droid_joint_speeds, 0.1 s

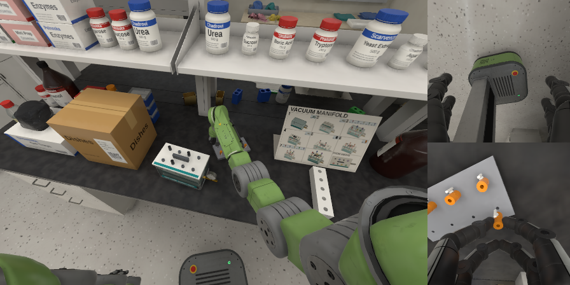R joints -10 30 23 43 144 99 80, 687 -116 968, 26 -5 -97, 18 98 0, 7, tips 19 -12 146, 18 11 146, -18 5 145, -18 -5 145. L joints 84 7 -10 69 147 99 -128, 98 436 694, -7 -28 -96, 97 -26 0, 126, tips 18 74 147, 18 -74 147, -18 -74 147, -18 74 147. Torso joints 844. Base. Head -8 51. Camera 108 -9 1685, 62 -9 -78, -14 -99 0

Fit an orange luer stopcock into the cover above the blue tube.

[-0.24, -0.23, 0.34, 0.27, -0.37, 0.48, 0.19, 1.00, 0.000, 0.000, 0.000, 0.000, 0.000, 0.000, 0.000, 0.000, 0.000, 0.000, 0.000, 0.000, 0.00, 0.00, 0.00, 0.00, 0.00, 0.00, 0.00, 0.00, 0.000, 0.000, 0.000, 0.000, 0.000, 0.000, 0.000, 0.000, 0.000, 0.000, 0.000, 0.000, 0.000, 0.000, 0.000, 0.00, 0.00, 0.00]
